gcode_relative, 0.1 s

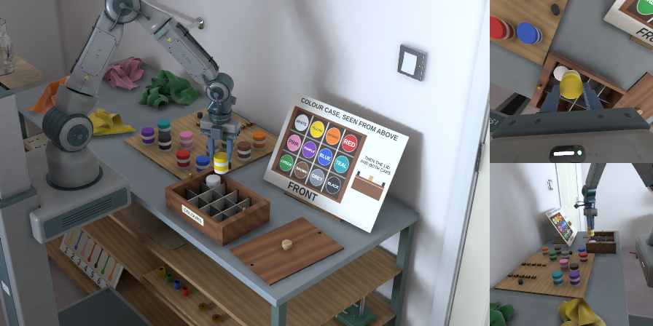R 433 -223 939, 0 0 -100, 55 -84 0, 43. Base. Camera -776 -1735 2108, 56 64 -53, 76 -65 0

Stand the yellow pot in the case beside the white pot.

G91 G1 X-2.8 Y-6.7 Z-8.3 A0.0 B0.0 C0.0 S37.0
